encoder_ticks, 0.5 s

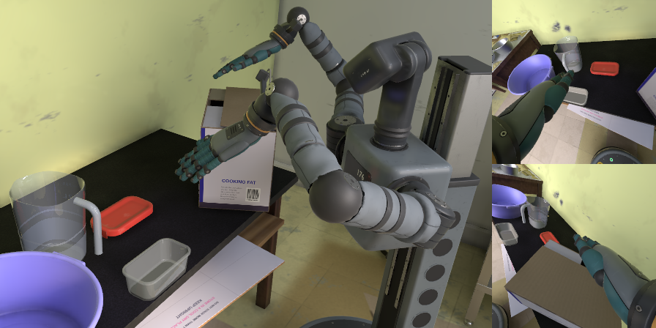R joints 81 118 -33 99 118 -95 13, 238 -432 326, 11 27 -96, 98 -21 5, 31, tips 56 104 74, 27 145 95, 5 153 102, -18 145 97, -40 123 85. L joints 116 21 -76 104 -88 87 -94, 384 -58 280, -15 -27 -95, -99 11 12, 31, tips 55 -104 74, 27 -145 95, 5 -154 102, -18 -145 97, -40 -123 85. Torso joints 414. Camera 619 902 812, -24 -85 -46, -97 24 6
2974,3394,1669,3178,3392,963,2201,31,56,104,74,27,145,95,5,153,102,-18,145,97,-40,123,85,3368,2292,1184,3229,1046,3036,984,31,55,-104,74,27,-145,95,5,-154,102,-18,-145,97,-40,-123,85,414

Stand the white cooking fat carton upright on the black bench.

3005,3399,1580,2935,3413,960,2166,31,56,104,74,27,145,95,5,153,102,-18,145,97,-40,123,84,3251,2336,1231,3371,1031,2876,1105,30,55,-104,74,27,-145,95,5,-153,101,-18,-145,97,-40,-123,85,414
